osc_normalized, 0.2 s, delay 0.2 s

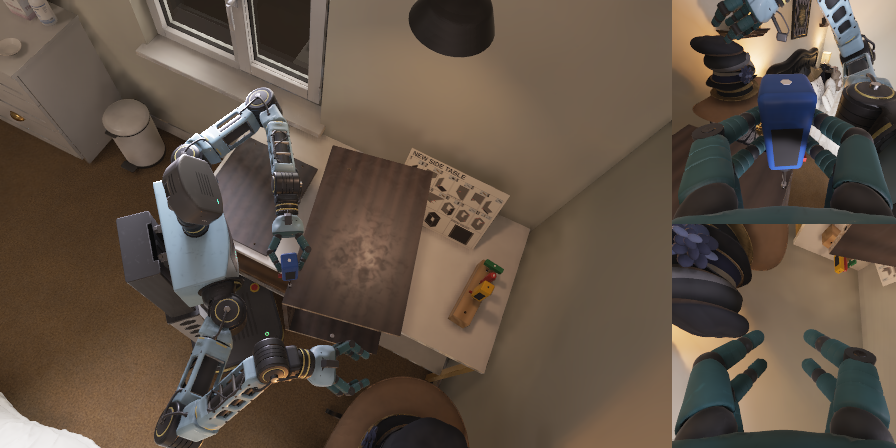R 330 -474 1420, 82 -29 -50, 34 94 0, 40, tips 18 -28 131, 19 28 131, -19 29 131, -19 -28 131. L 255 -174 1351, -22 -94 -25, -97 23 1, 34, tips 18 26 131, 19 -25 130, -19 -24 130, -19 27 131. Base. Camera 171 -523 2448, 20 36 -91, 95 -32 8

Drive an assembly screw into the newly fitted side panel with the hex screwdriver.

[0.000, 0.000, 0.000, 0.000, 0.000, 0.000, 0.27, 0.000, 0.000, 0.000, 0.000, 0.000, 0.000, 0.000, 0.000, 0.000, 0.000, 0.000, 0.000, -0.001, 0.001, -0.006, 0.000, 0.000, 0.000, 0.65, 0.000, 0.000, 0.000, 0.000, 0.000, 0.000, 0.000, 0.000, 0.000, 0.000, 0.000, 0.000, 0.000, 0.000, 0.000]
